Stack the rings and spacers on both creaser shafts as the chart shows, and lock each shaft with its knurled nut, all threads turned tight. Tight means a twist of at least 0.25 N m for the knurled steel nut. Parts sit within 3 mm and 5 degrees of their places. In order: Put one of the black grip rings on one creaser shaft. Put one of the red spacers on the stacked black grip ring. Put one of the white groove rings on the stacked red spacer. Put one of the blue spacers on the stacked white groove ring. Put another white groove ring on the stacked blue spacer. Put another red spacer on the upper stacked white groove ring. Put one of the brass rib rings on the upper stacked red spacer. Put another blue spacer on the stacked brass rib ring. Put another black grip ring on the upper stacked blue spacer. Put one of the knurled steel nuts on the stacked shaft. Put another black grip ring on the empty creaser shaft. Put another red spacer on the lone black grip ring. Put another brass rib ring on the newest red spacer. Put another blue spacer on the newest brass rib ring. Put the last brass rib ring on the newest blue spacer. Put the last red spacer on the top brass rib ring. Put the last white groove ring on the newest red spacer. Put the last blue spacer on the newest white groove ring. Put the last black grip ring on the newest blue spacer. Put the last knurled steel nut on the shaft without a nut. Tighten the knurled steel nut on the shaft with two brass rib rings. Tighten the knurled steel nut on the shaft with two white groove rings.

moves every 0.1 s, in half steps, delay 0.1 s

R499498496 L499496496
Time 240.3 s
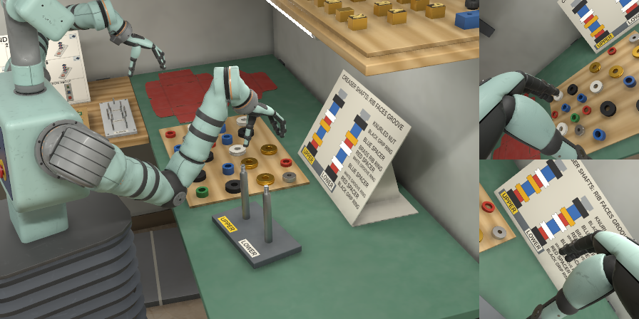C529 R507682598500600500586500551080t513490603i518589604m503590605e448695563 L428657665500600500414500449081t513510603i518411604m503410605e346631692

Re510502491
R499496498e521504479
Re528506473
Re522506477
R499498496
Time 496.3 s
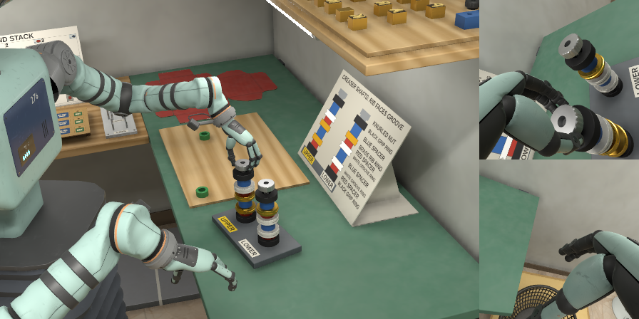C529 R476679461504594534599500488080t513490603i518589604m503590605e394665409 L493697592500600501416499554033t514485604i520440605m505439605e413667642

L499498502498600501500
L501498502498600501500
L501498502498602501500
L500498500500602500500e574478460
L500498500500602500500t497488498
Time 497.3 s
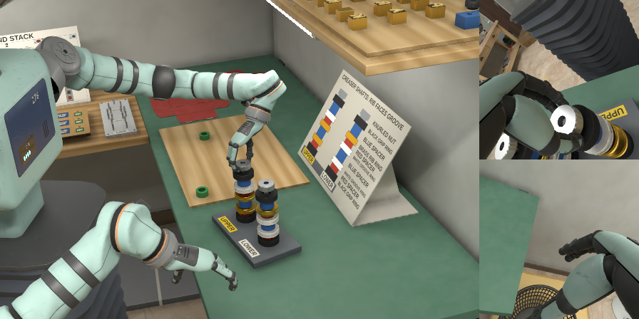C529 R477679461504594534599500488080t513490603i518589604m503590605e394665409 L493697593500600499570500571033t513485604i520440605m505439605e443653629

hold
Lt498491499i500503500m500505499
L499498498500494500500t499497500i500501500m500502500
L499498498500476500500t500501500i500499500m500499500
L501496498500452500500t500501500m500499500
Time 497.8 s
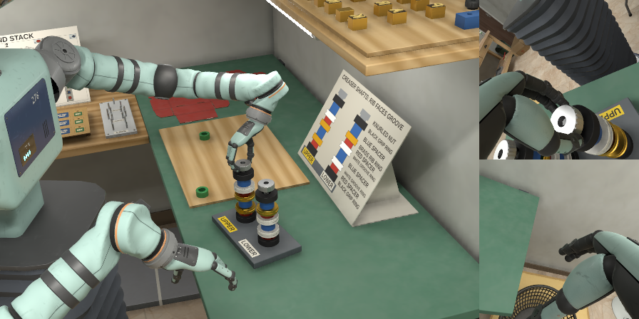C529 R476679461504594534599500488080t513490603i518589604m503590605e394665409 L493697593500600500572500569034t513485605i520440605m505439605e443652629

L501498498499424498500t500502500i500498500m500498500e452532529
L500498500499406498500t501502500i500498500m500498500
L498496501500398500500t501504500i500494500m500494500
L498496501500396500500
L500498500499394498500t500501500e430528531
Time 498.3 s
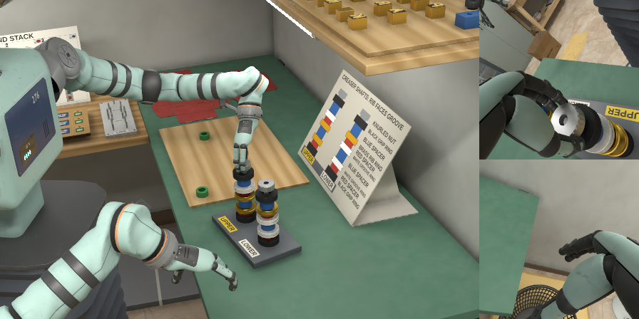C529 R477679461504594534599500488080t513490603i518589604m503590605e394665409 L493697592499600501507499600041t513489605i520436605m505435606e430659638

L500498500499396498500
L500498500499396498500e446520516
L500496500499396498500
L500496500499396498500e478528488
L498498501499396498500
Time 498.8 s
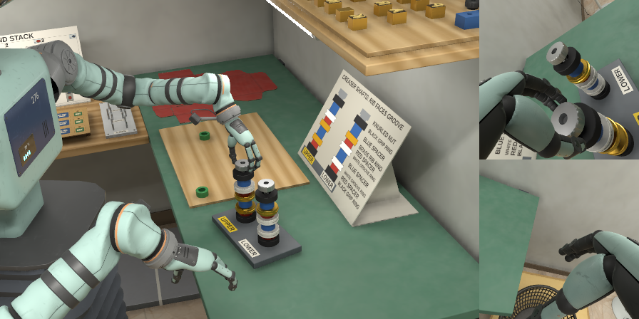C529 R476679461504594534599500488080t513490603i518589604m503590605e394665409 L494697593499600501419499559046t513490605i520432605m505431606e414665644

L499498502499396498500e509546454
L499498502500394500500
L500496500502394499500
L500496500502396499500e533566380
L498496501502396501500
